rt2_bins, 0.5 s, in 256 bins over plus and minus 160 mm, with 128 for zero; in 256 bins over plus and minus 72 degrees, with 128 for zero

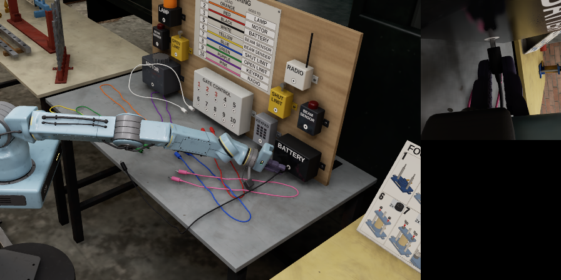R 951 -27 37, 93 -21 -30, 23 -28 93, 12. Base. Camera 623 -1336 1004, 6 84 -55, 100 -4 5

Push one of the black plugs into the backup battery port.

0 132 131 128 128 128 128 255 128 128 128
